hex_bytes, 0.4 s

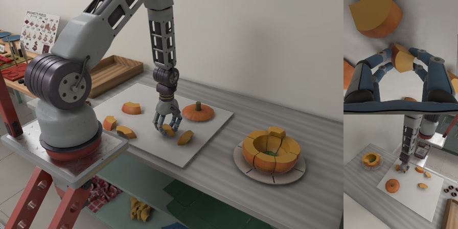R -31 709 1006, 0 100 0, -84 0 -55, 34, tips 19 -25 146, 18 24 146, -18 24 145, -18 -25 146. Base. Camera 751, -1 54 84, 100 2 0

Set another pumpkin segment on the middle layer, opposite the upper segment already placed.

8DD7A261C803804990D9D800800800800800800800800800800800800800800800
